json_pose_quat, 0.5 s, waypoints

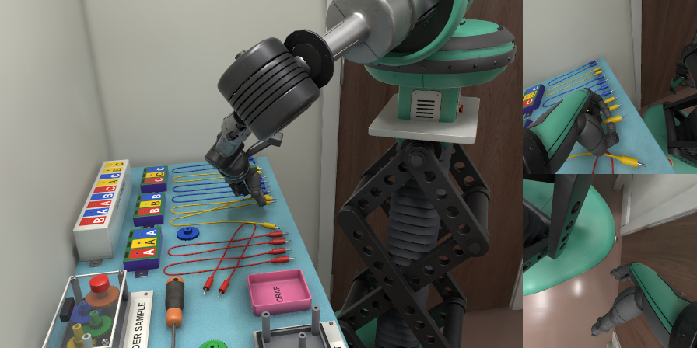R -21 -270 450, -68 -6 -73, 73 -6 -68, 96, tips 15 -12 123, 21 106 124, 4 106 125, -13 107 122, -28 104 102. L 294 152 833, -29 -21 -93, -55 83 -1, 2, tips 18 -33 106, 19 -55 108, 6 -43 66, -10 -41 59, -21 -41 53. Base. Camera -103 953 1319, 40 -81 -42, -90 -43 -3
{"right": {"position": [-0.021, -0.270, 0.450], "rotation": [0.232, -0.670, -0.646, 0.284], "gripper": 0.096, "thumb": [0.015, -0.012, 0.123], "index": [0.021, 0.106, 0.124], "middle": [0.004, 0.106, 0.125], "ring": [-0.013, 0.107, 0.122], "little": [-0.028, 0.104, 0.102]}, "left": {"position": [0.294, 0.152, 0.833], "rotation": [0.173, 0.282, -0.942, 0.059], "gripper": 0.002, "thumb": [0.018, -0.033, 0.106], "index": [0.019, -0.055, 0.108], "middle": [0.006, -0.043, 0.066], "ring": [-0.010, -0.041, 0.059], "little": [-0.021, -0.041, 0.053]}, "base": [0.000, 0.000, 0.000]}

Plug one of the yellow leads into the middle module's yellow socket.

{"left": {"position": [0.367, 0.180, 0.903], "rotation": [-0.060, 0.267, -0.962, 0.013], "gripper": 0.000, "thumb": [0.017, -0.033, 0.105], "index": [0.019, -0.052, 0.106], "middle": [0.006, -0.044, 0.066], "ring": [-0.011, -0.042, 0.058], "little": [-0.021, -0.040, 0.053]}}
